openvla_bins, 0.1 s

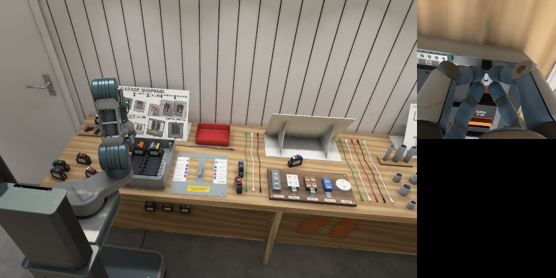R -446 26 1606, -1 76 65, 67 -48 57, 15, tips 0 -17 158, 17 0 158, 0 17 158, -17 0 157. Base. Camera 1939, 1 -76 -65

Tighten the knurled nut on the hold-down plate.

128 128 128 127 160 155 19 128 128 128 128 128 128 128 128 128 128 128 128 128 128 128
